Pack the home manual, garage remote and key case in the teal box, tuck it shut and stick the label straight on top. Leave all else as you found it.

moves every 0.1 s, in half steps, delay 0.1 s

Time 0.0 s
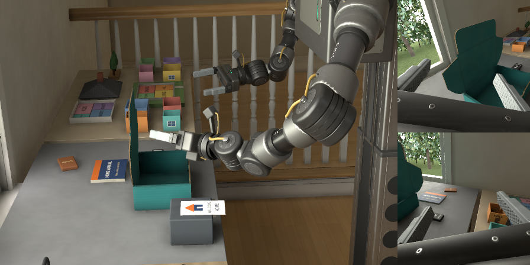C521 R495663790405507471470472591110e589614844 L476652641424507565562539568110e562610558

hold
B502500505
B509500518
R498500498 L500500498 B517501536
L495504495 B524501552
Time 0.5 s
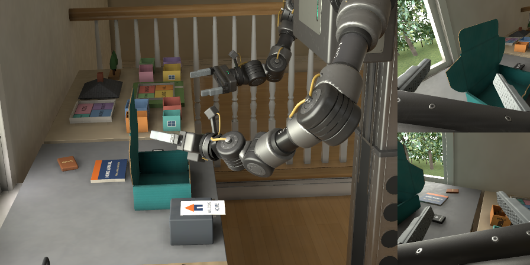C521 R491663787406507468467472590110e585614844 L477652637422507562560539570110e563610557

R491502493 B528502561
B530502565
L504500497 B529502563
B526501554
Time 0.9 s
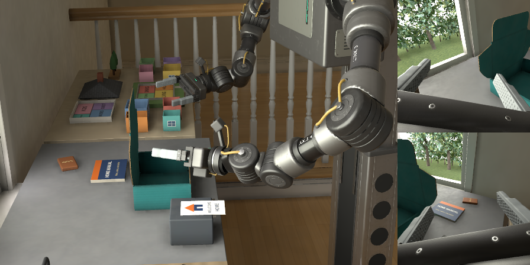C521 R464663760413507451451472583110e549615835 L478653610412507547546539580110e578610549

L504498501 B520501542
L501498504 B513501527
R503498504 B505500512
R505498507 L501496506
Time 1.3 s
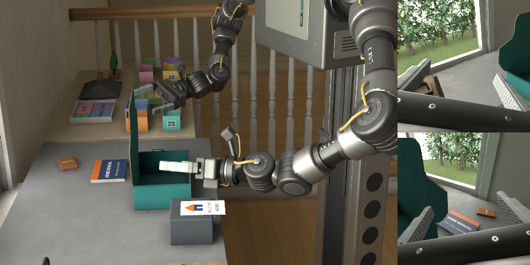C521 R451663742419507442442472577110e523615825 L481653595407507537537539584110e589610545

hold
hold
hold
hold
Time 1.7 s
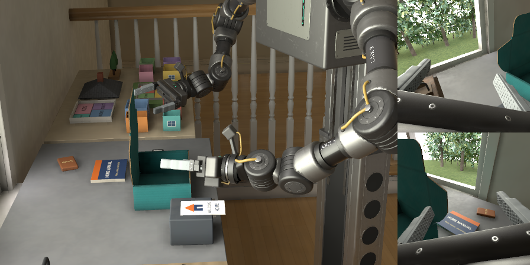C521 R452663744419507442442472577110e523614825 L482652596407507537537539584110e589610545

hold
hold
R494510501507496495500 L494500513495500493494
R484524498515492490500 L483502525487502484482
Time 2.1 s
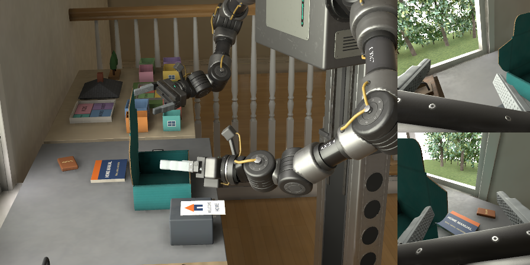C521 R451663743419507441442472576110e523614825 L482653596407507537537539584110e589610545

R473538496522488485500 L471504539482504476500
R471548494528484482500 L466506545479504471486
R469550495529480479500 L465504552477504467500
R469550495529478477500 L467504553477506465489
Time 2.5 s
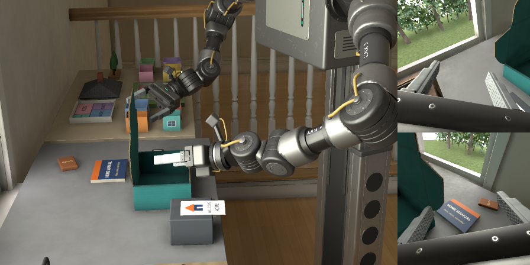C521 R447670742425523438434468568110e516610825 L477653603410524537544542579081e583606544

R467548493529476477500 L467504551477508465500
R464548491527474480500 L469504549477508467489
R462544487523472478500 L469504549477508467500e394442522
R459542486521472479500 L469504549479510465488
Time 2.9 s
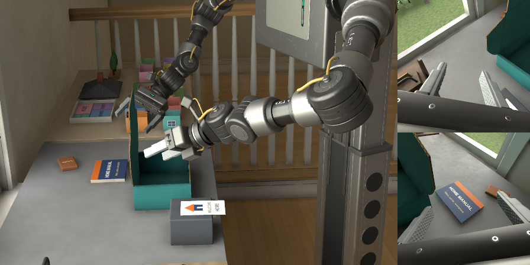C521 R439681740443547433418467546110e506604824 L469654615422553534559542569058e567598545

R457538480521470477500 L469502549479510465500
R458534474519470475500 L471502549479510465489
R457526468515470476500 L473504549479512465500
R458524464512468474500 L473502547479512465495
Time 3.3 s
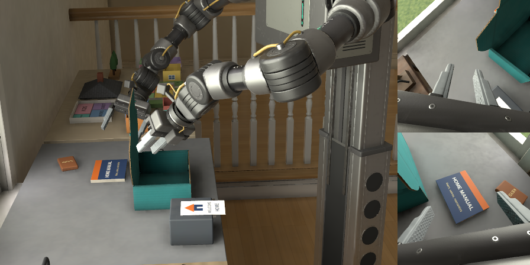C521 R430689736466563430406477524110e495606817 L463655625440574530573536558035e544585554

R464522459510468472500 L473502549481512464500
R472522460508470473500 L473500549483512464500
R484530462505474477500 L475500548483512464500
R495540464504480483500 L475498548483514464500
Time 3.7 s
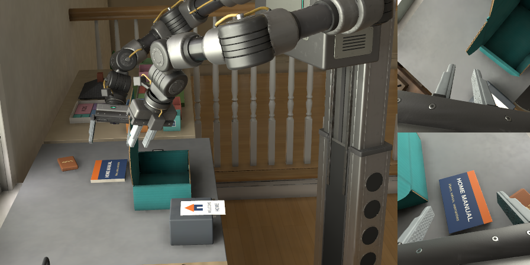C521 R423694728494571430400494502110e479610800 L457655635463590523585523547030e523575571

R504548469502490490500 L475498548485514464500
R504548473501496496500e482516444 L475496548485514466500
R502532486 L480496539488510472500
L484496529491508481500
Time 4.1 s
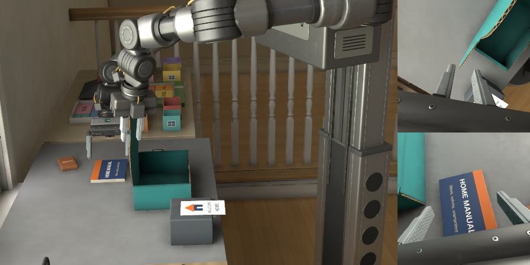C521 R423703722504572430400500495110e471614783 L452655644488598515593505537030e509568597

L492498513497504490500
hold
hold
hold
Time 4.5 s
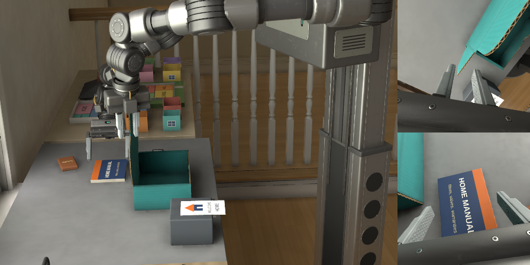C521 R423703722504572430400500495110e470614782 L450654647495599513594500534030e506567611

hold
R503518493
R504536485e496514472
R505542479e495514464
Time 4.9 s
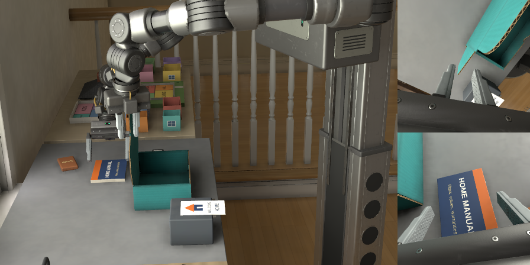C521 R423704721504572430400500495110e470614781 L450655647495599513594500535030e506567610

R499534482502500502500e495512468
R501520490e497508480
hold
hold
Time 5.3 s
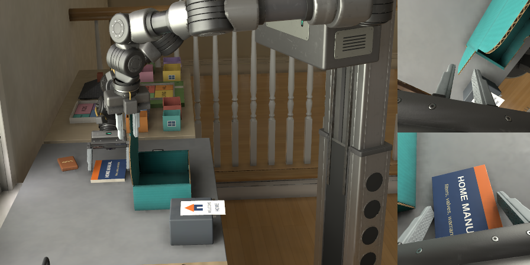C521 R424712718504572431400500495110e469617775 L450655647495599513594500535030e506567610

R500500502500500500460
R500500500500500500460
R500498498500500500460
R500498498500500500490
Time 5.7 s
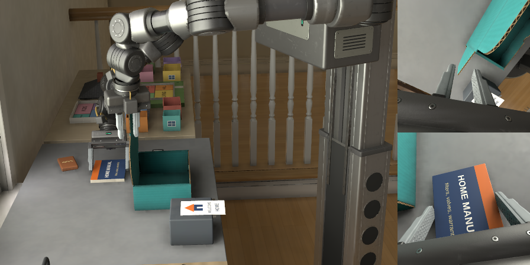C521 R424712718503572431400500495104e469617774 L450655647495599513594500535030e506567610

R500496500500500500490
R501478506500500500490
R499460508
R500450512
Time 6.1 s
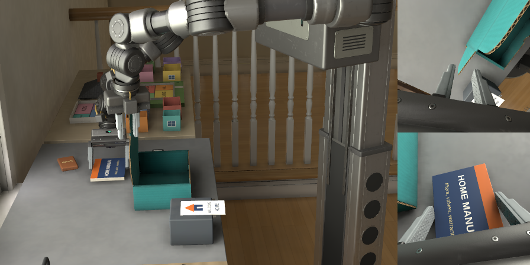C521 R423709718503572431400500495104e469616776 L450655647495599513594500535030e506567610

R502452512
R501468510
hold
hold
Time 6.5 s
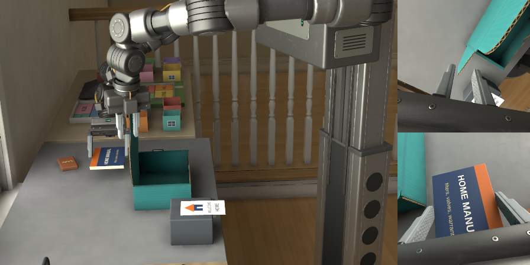C521 R424701721503572431400500495104e470611784 L450654647495599513594500535030e506567610

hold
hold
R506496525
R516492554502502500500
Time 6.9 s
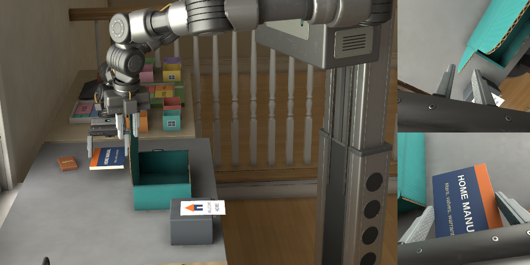C521 R423701721504572431400500495104e470611784 L450655647495599513594500535030e506567610

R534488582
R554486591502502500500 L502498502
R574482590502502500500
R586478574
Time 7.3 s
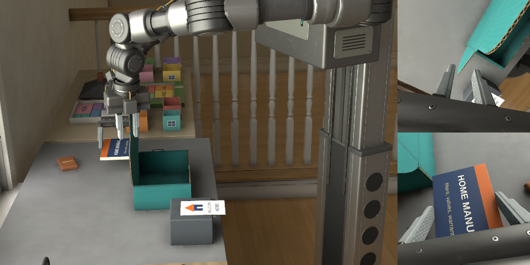C521 R431699737502574432400500496104e475607797 L450655647495599513594500535030e506567610

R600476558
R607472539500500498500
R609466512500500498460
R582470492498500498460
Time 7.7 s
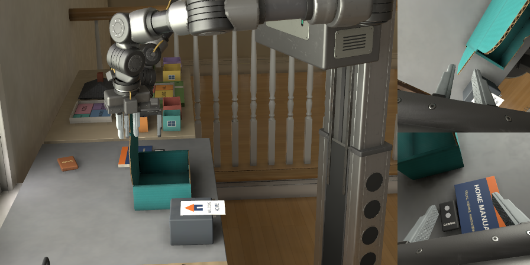C521 R452694748502574433400500497094e488597816 L450654647495599513594500535030e506567610

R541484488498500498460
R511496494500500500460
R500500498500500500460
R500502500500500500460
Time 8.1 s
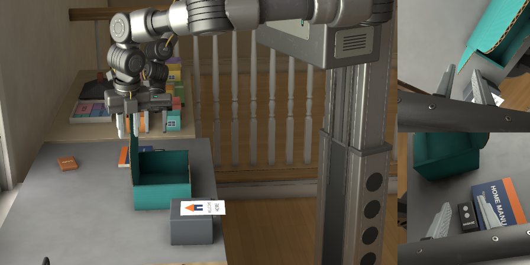C521 R460691746502574433400500497039e492592821 L450654647495599513594500535030e506567610

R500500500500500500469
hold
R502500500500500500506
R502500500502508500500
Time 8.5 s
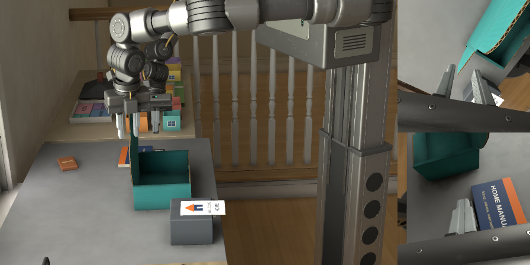C521 R460691746502574433400500497000e492592821 L450654647495599513594500535030e506567610

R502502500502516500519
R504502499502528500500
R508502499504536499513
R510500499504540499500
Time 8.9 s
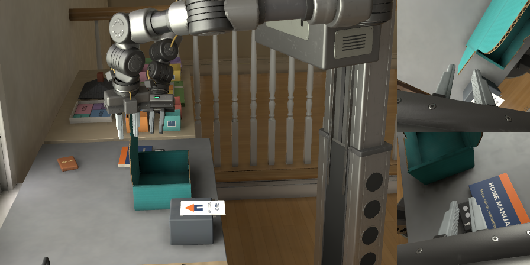C521 R460692746493575434401501511026e493592822 L450655647495599513594500535030e506567610

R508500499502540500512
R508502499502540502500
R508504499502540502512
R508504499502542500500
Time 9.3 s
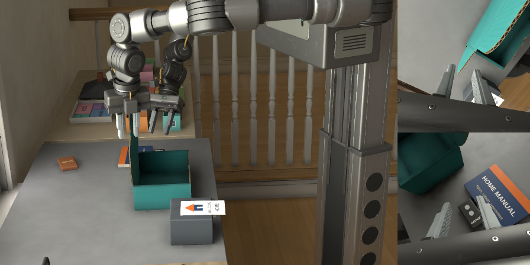C521 R462692746475576440408500539051e497591825 L450654647495599513594500535030e506567610

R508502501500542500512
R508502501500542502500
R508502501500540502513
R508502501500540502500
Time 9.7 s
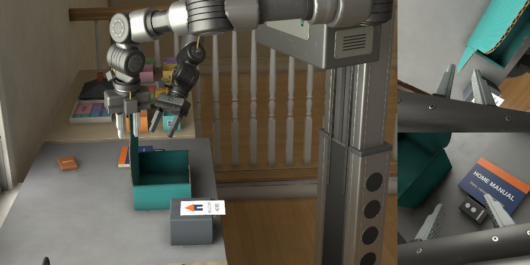C521 R463692746458576450423500564075e499594825 L450654647495599513594500535030e506567610

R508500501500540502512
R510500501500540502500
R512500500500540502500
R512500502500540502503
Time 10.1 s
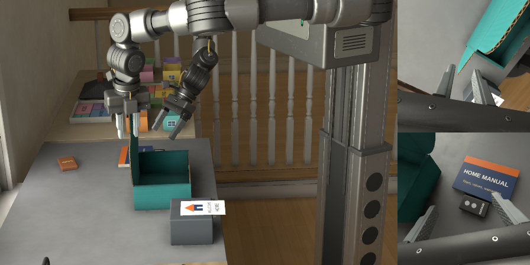C521 R465693746447576463442499581094e502600824 L450654647495599513594500535030e506567610

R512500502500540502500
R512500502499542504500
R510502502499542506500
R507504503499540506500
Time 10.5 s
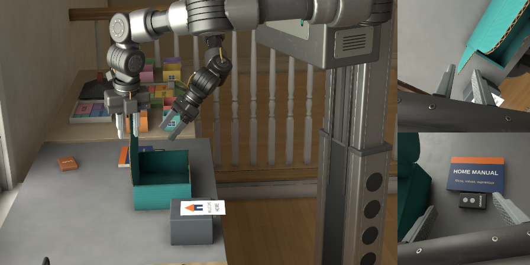C521 R468693747436575481471499596097e508612821 L450654647495599513594500535030e506567610

R503508504499540506500e549590448
R493520505499534508500e537576448
R482536503499526508500
R472544502499516506500
